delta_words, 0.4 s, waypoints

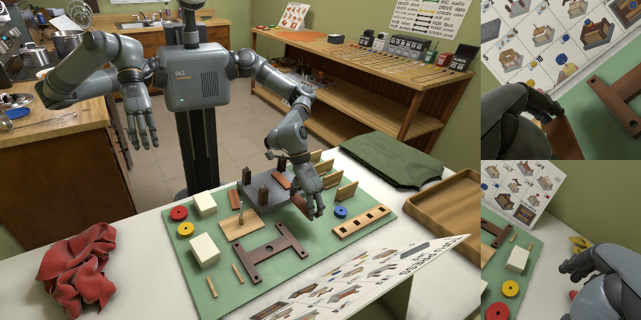R -254 365 612, 0 100 0, 31 0 -95, 96, tips 17 -13 122, 29 106 123, 6 107 125, -18 107 121. L 200 596 559, 2 100 -2, -47 2 88, 92, tips 16 8 123, 29 -101 125, 6 -101 125, -13 -41 57. Camera 672, 0 60 80, 100 0 0

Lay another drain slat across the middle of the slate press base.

R right 0 L left 43 up 31 away 64 tipleft 1 close 14t501485503i500507502m500506500r500498499
